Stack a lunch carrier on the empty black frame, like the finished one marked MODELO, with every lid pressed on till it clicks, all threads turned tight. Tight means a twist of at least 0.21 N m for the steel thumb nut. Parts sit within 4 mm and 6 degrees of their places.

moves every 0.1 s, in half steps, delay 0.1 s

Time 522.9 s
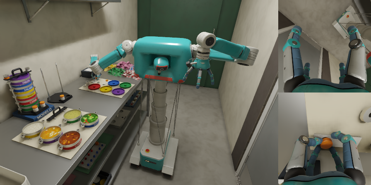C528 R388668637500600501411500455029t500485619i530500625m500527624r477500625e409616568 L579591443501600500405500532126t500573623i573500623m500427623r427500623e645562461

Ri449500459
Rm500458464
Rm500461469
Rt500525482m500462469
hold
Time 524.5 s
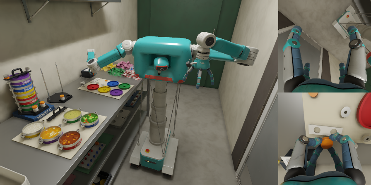C528 R381653624500600501410501457022t500485619i524500624m500520621r487500620e408609556 L579591443501600501405500532126t500573623i573500623m500427623r427500623e645562461

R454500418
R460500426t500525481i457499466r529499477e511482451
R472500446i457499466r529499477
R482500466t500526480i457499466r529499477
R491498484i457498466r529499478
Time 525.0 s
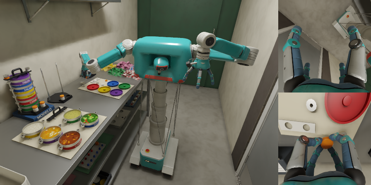C528 R372654606500600501410501457022t500485619i524500624m500520621r487500620e411605545 L579591443501600501405500532126t500573623i573500623m500427623r427500623e645562461

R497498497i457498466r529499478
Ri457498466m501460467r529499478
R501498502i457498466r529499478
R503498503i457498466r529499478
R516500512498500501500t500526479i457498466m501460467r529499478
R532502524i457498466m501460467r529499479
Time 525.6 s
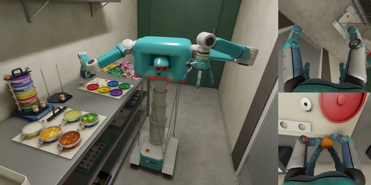C528 R372654606500600501410500457022t500485619i524500624m500520621r487500620e411606545 L579591443501600501405500532126t500573623i573500623m500427623r427500623e645562461

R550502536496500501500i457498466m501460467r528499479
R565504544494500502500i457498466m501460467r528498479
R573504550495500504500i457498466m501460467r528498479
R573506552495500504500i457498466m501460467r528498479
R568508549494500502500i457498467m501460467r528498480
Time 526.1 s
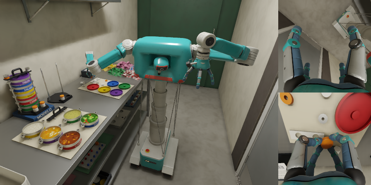C528 R387655617498600497410497457022t500485619i524500624m500520621r487500620e411610551 L579591443501600501405500532126t500573623i573500623m500427623r427500623e645562461

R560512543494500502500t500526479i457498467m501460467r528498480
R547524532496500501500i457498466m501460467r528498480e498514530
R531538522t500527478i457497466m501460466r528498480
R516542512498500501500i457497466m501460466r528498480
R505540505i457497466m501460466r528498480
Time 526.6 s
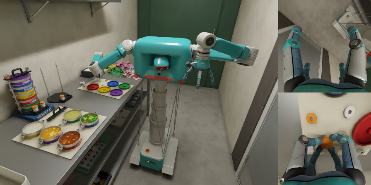C528 R400663625496600493410494457022t500485619i524500624m500520621r487500620e411615557 L579591443501600501405500532126t500573623i573500623m500427623r427500623e645562461

R501532502i457497467m501460467r527498481
R500522500t500522484i465498477m501467477r522498486
Rt500508496i486499495m501487495r508499497
R500500500t500499500i501500500m500500501r499500500
Rt500498500i502500500m500501500r498500500
